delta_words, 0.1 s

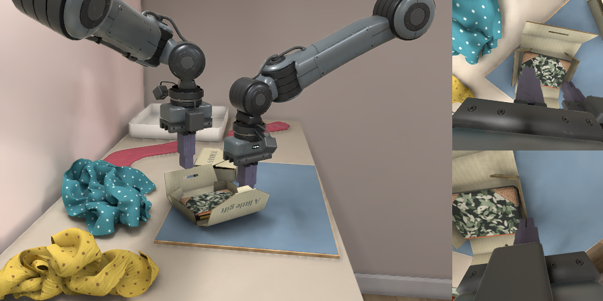R 55 377 844, 0 100 0, 83 0 56, 1. L -74 306 825, 0 100 0, 84 0 54, 0. Base. Camera 422, 1 32 95, 100 -3 0

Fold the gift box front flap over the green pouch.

R down 1 close 1 L left 29 up 1 away 28 ccw 12 B500500500
